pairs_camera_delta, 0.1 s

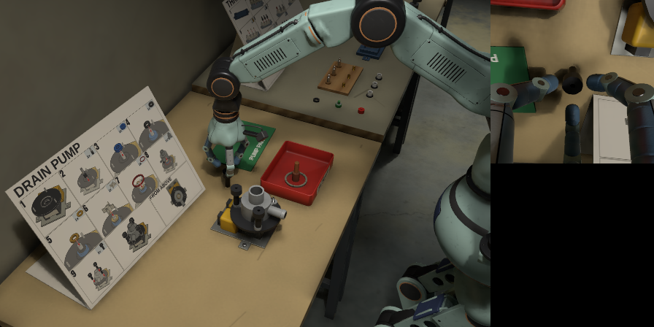R -44 3 1380, 0 76 65, -77 41 -48, 37, tips 0 -26 146, 23 13 146, -23 13 146. Base. Camera 976, 1 -76 -65

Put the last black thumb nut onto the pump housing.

position x=+0 y=+12 z=+11 rotation rx=+0.0 ry=+0.0 rz=+0.2 grip=-1 thumb thumb_x=+0 thumb_y=+0 thumb_z=+0 index index_x=+0 index_y=+0 index_z=+0 middle middle_x=+0 middle_y=+0 middle_z=+0 | base forward=+0 left=+0 turn_left=+0.0
